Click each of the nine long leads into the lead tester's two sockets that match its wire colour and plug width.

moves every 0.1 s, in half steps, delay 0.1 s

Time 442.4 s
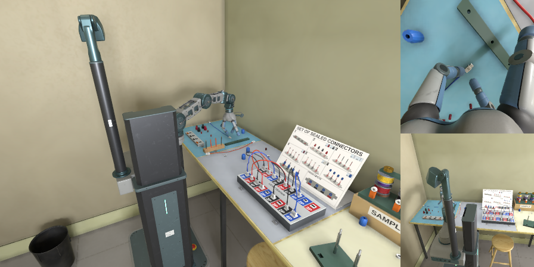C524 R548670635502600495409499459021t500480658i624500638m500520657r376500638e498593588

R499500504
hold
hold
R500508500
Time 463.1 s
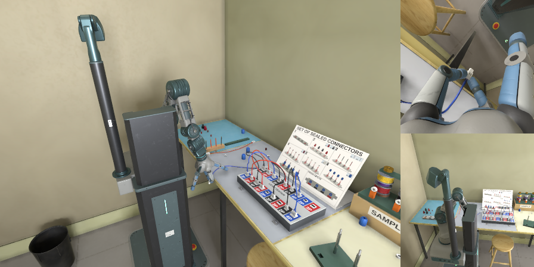C524 R504686506523597510459500591007t500488656i612500648m500513657r388500648e468557519

R497442501490502520500i494500504r504500503
R502424507489504524500i493500504m500468477r503500502
R508404514490504526500r503500502
R510388519491506522500r501500500
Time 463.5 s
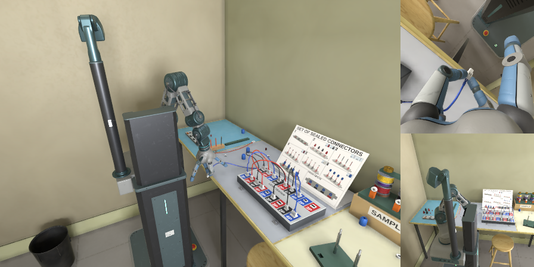C524 R503670508508600503461500592006t500488656i604500653m500513657r393500651e464549534

R513376522494508517500i496500502r501500500
R512372524496510509500i496500502r501500501
R515372527500512506500i496500502r505500503
R515374534501514503500
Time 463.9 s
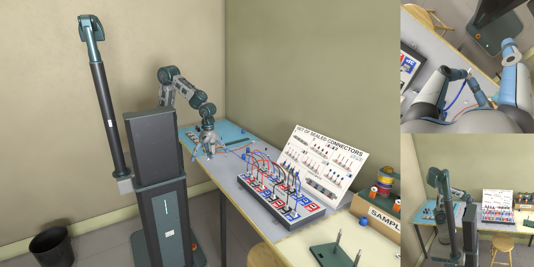C524 R506644513500600499468501595006t500488656i600500655m500513657r395500653e453543547

R517376541501516496500i497500501r500500499
R516378549502520484500r500500499
R514382554505524474500r501500500
R513386561509526469500r505500503
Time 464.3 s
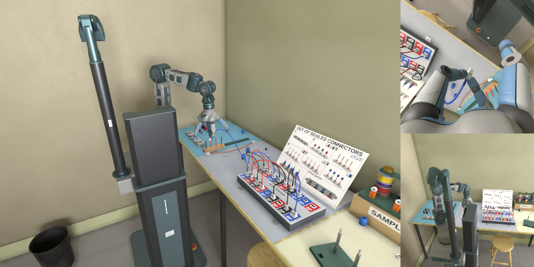C524 R509618523511599500483502598006t500488656i597500656m500513657r397500653e439542555

R515390568514528469500
R515394574520530469500
R511400579524530471500
R504406585529530475500
